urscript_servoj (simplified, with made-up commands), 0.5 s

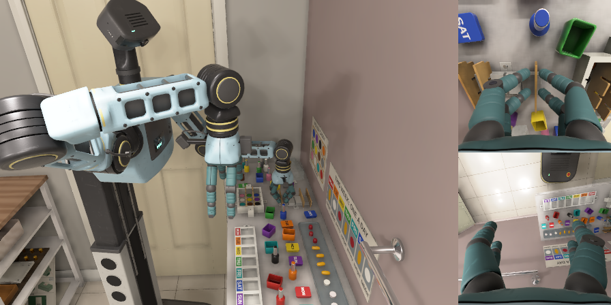R joints -2 122 23 118 -53 91 126, 364 -305 456, 0 0 -100, 0 100 0, 112, tips 19 -66 131, 19 66 131, -19 66 131, -19 -66 131. L joints 19 16 -14 80 20 -95 18, 487 259 40, 0 0 -100, -99 -13 0, 12, tips 19 14 131, 19 -14 131, -19 -14 131, -19 14 131. Torso joints 865. Base. Camera 468 -841 831, -15 87 -46, 99 14 -5
right: servoj([-0.0389, 2.1226, 0.4049, 2.0635, -0.9227, 1.5861, 2.1971])
right: rq_move(0)
right: set_thumb([0.019, -0.066, 0.131])
right: set_index([0.019, 0.066, 0.131])
right: set_middle([-0.019, 0.066, 0.131])
right: set_ring([-0.019, -0.066, 0.131])
left: servoj([0.3328, 0.2818, -0.2476, 1.3919, 0.3425, -1.6552, 0.3163])
left: rq_move(228)
left: set_thumb([0.019, 0.014, 0.131])
left: set_index([0.019, -0.014, 0.131])
left: set_middle([-0.019, -0.014, 0.131])
left: set_ring([-0.019, 0.014, 0.131])
set_torso([0.865])
set_base([0.000, 0.000, 0.0000])

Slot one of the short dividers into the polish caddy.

left: rq_move(255)
left: set_thumb([0.019, 0.006, 0.131])
left: set_index([0.019, -0.006, 0.131])
left: set_middle([-0.019, -0.004, 0.131])
left: set_ring([-0.019, 0.008, 0.131])
set_base([0.000, 0.000, 0.0001])
